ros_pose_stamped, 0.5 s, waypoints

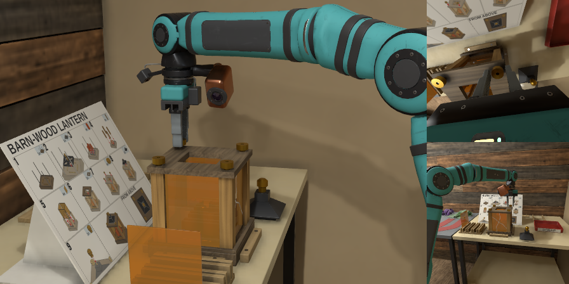R 752 -278 207, 0 -1 -100, 19 -98 1, 33. Camera 160 847 518, 40 -88 -24, -91 -41 -2
pose: {position: {x: 0.7521, y: -0.2775, z: 0.2072}, orientation: {x: 0.995, y: 0.098, z: 0.001, w: 0.003}}
gripper: {position: 0.0330}

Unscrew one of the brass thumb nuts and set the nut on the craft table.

pose: {position: {x: 0.7521, y: -0.2775, z: 0.2075}, orientation: {x: 0.961, y: 0.277, z: 0.001, w: 0.002}}
gripper: {position: 0.0130}
